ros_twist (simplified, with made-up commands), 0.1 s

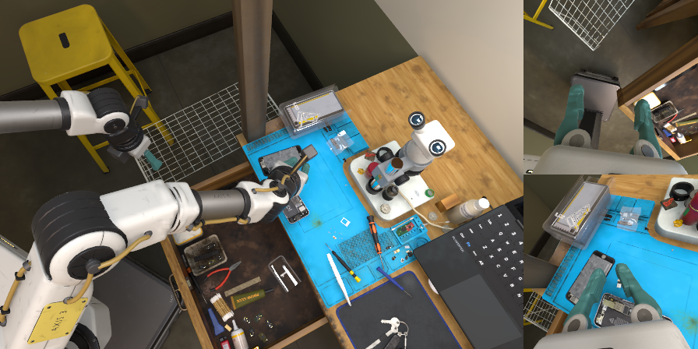R 620 -365 58, 74 -3 -67, 0 -100 4, 15. L 458 -43 68, 0 0 -100, 0 -100 0, 72. Camera 311 -432 799, 31 16 -94, 50 -87 1

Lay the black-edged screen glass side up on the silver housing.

right_twist: {linear: {x: 0.053, y: 0.014, z: -0.016}, angular: {x: 0.05, y: 0.07, z: -0.67}}
right_gripper: {position: 0.015}
left_twist: {linear: {x: 0.000, y: 0.000, z: 0.000}, angular: {x: 0.00, y: 0.00, z: 0.00}}
left_gripper: {position: 0.072}
